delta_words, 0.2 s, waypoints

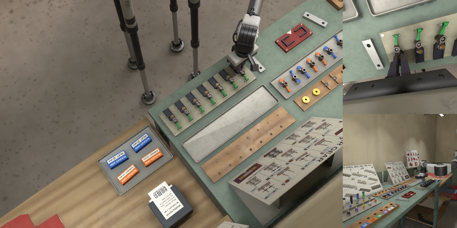R 198 1336 735, -1 100 0, -80 0 -59, 7. Base. Camera 2236, -5 93 37, 100 5 0

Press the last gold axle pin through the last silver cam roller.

R down 5 close 7 B500500500
